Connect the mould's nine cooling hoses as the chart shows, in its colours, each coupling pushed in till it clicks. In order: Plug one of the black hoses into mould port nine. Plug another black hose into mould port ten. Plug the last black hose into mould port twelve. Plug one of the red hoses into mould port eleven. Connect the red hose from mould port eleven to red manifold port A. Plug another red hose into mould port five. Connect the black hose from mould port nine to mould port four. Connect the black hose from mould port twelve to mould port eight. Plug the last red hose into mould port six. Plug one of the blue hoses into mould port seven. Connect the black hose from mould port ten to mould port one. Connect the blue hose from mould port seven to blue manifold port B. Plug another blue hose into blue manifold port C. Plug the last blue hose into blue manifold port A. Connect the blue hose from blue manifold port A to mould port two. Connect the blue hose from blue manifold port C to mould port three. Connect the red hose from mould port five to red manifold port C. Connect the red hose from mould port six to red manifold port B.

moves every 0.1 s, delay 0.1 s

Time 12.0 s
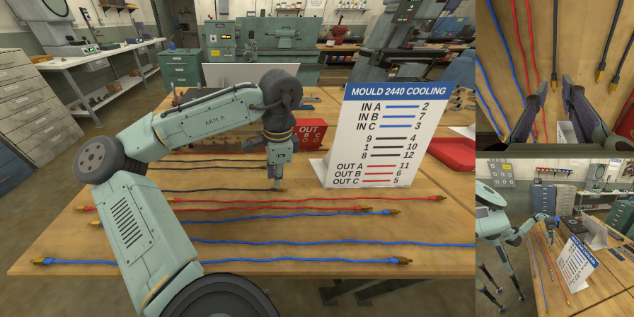C541 R528588326514599500500500600026e436557309 E486541

R500520500e496508499
R500517500
R500512500
R500506500
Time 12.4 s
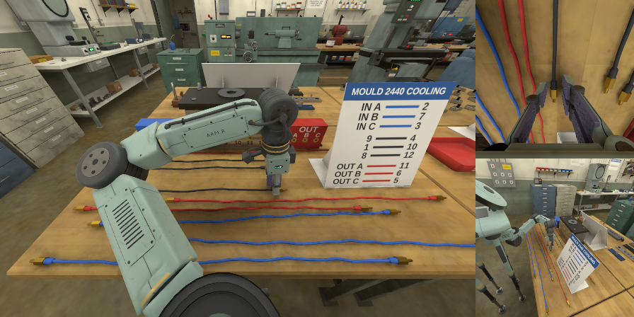C541 R528596326514599499500501600026e434561309 E486541

R500506500500500500474
hold
hold
hold
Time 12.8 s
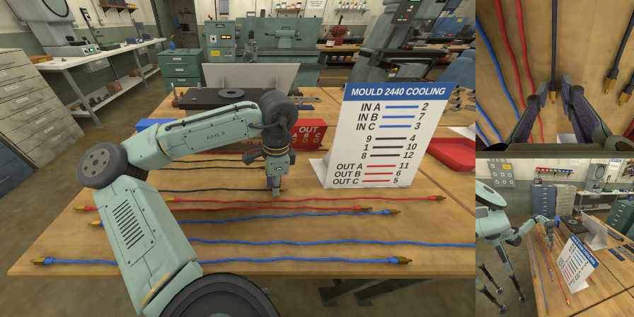C541 R528597327514599501500499600021e434561309 E486541

hold
hold
hold
hold
